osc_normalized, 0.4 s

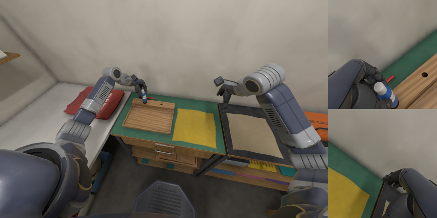R 527 -194 220, 0 0 -100, 100 0 0, 96, tips 15 -12 123, 21 106 124, 4 106 125, -13 107 122, -28 104 102. L 616 246 121, -7 -26 -96, -97 25 0, 22, tips 16 -28 124, 21 -65 125, 4 -64 126, -12 -59 122, -28 -60 109. Base. Camera 110 14 608, 63 12 -77, 18 -98 0

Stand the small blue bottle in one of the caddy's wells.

[0.000, 0.000, 0.000, 0.000, 0.000, 0.000, -1.00, 0.000, 0.000, 0.000, 0.000, 0.000, 0.000, 0.000, 0.000, 0.000, 0.000, 0.000, 0.000, 0.000, 0.000, 0.000, 0.003, 0.003, -0.057, 0.003, -0.013, -0.001, 0.85, 0.000, 0.000, 0.000, 0.000, 0.000, 0.000, 0.000, 0.000, 0.000, 0.000, 0.000, 0.000, 0.000, 0.000, 0.000, 0.000, 0.000, 0.000]
